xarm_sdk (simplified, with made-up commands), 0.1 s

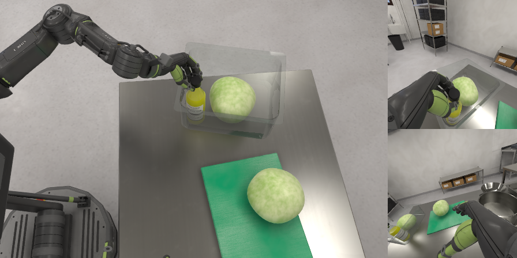R 495 -251 1216, 25 74 -62, 94 -34 -3, 96, tips 15 -12 123, 21 106 124, 4 106 125, -13 107 122, -28 104 102. L 651 219 1098, 53 -31 -79, -50 -87 1, 21, tips 14 -33 124, 21 -69 126, 3 -69 125, -12 -63 122, -28 -66 110. Camera 589 -371 1966, 5 46 -89, 100 -9 1
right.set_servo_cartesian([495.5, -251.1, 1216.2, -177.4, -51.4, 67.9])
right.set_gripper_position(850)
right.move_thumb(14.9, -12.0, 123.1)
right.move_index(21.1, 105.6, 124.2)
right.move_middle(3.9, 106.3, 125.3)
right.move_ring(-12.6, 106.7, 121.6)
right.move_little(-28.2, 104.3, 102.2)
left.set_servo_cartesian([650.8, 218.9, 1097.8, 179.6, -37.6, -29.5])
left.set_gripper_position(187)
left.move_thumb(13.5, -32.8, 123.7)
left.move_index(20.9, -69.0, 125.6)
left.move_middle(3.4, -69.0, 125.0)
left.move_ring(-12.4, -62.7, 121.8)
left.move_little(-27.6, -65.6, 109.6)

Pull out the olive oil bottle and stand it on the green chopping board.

right.set_servo_cartesian([494.5, -251.4, 1216.5, -177.6, -51.5, 68.0])
left.set_servo_cartesian([650.0, 219.1, 1144.7, 179.8, -37.9, -29.6])
left.set_gripper_position(58)
left.move_thumb(18.0, -57.5, 113.6)
left.move_index(20.2, -50.1, 119.6)
left.move_middle(3.9, -61.3, 122.7)
left.move_ring(-12.5, -62.4, 121.8)
left.move_little(-27.5, -65.4, 109.5)
